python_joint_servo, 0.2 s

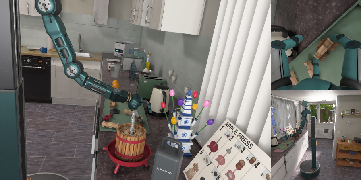R joints 18 18 53 108 -20 67, 635 -108 900, 62 2 -79, -79 -2 -62, 85, tips 0 -49 153, 45 26 152, -45 26 152. Torso joints 836. Base. Camera 167 -1250 1452, 31 90 -30, 95 -29 12
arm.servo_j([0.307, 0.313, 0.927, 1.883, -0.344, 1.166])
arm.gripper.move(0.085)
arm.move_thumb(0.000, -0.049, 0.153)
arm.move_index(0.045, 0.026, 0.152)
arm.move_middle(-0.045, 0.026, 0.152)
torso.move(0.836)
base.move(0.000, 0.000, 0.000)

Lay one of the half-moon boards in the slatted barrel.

arm.servo_j([0.307, 0.305, 0.955, 1.828, -0.339, 1.225])
arm.gripper.move(0.070)
arm.move_index(0.039, 0.023, 0.152)
arm.move_middle(-0.039, 0.023, 0.152)
